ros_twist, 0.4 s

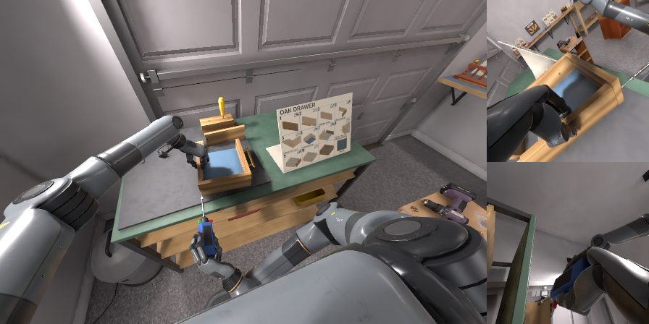R 330 37 47, 100 -7 1, 5 82 56, 36, tips 17 23 123, 26 73 125, 6 77 124, -15 69 121. L 634 4 72, -1 5 -100, 17 98 5, 8, tips 17 -33 124, 24 -58 125, 6 -57 124, -13 -56 121. Base. Camera 125 -26 634, 62 -22 -75, -33 -94 0

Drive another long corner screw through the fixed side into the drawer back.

right_twist: {linear: {x: 0.000, y: 0.000, z: 0.000}, angular: {x: 0.00, y: 0.00, z: 0.00}}
right_gripper: {position: 0.021}
right_thumb: {thumb_x: 0.000, thumb_y: 0.000, thumb_z: 0.000}
right_index: {index_x: 0.000, index_y: 0.000, index_z: 0.000}
right_middle: {middle_x: 0.000, middle_y: 0.000, middle_z: 0.000}
right_ring: {ring_x: 0.000, ring_y: 0.000, ring_z: 0.000}
left_twist: {linear: {x: 0.000, y: 0.000, z: 0.000}, angular: {x: 0.00, y: 0.00, z: 0.00}}
left_gripper: {position: 0.000}
left_thumb: {thumb_x: 0.000, thumb_y: 0.000, thumb_z: 0.000}
left_index: {index_x: 0.000, index_y: 0.000, index_z: 0.000}
left_middle: {middle_x: 0.000, middle_y: 0.000, middle_z: 0.000}
left_ring: {ring_x: 0.000, ring_y: 0.000, ring_z: 0.000}
cmd_vel: {linear: {x: 0.000, y: 0.000}, angular: {z: 0.000}}
